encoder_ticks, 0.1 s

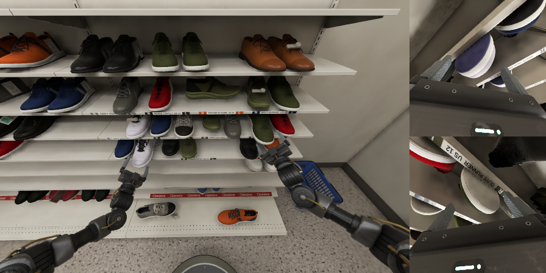R joints 23 47 -52 104 35 -19 -8, 647 -327 889, 99 12 6, -4 63 -77, 110. L joints 15 40 -58 79 48 -2 -2, 611 380 734, 100 -1 3, -2 63 78, 110. Torso joints 671. Base. Head 0 42. Camera 134 0 1374, 74 0 -67, 0 -100 0
2306,2585,1454,3226,2444,1832,1952,110,2221,2501,1386,2945,2596,2021,2027,110,671,0,0,2048,2047,2526

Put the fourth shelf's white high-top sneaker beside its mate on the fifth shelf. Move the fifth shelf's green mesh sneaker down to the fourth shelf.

2334,2616,1416,3203,2423,1887,1773,110,2244,2498,1341,2911,2633,2037,1823,110,671,0,0,2048,2048,2526
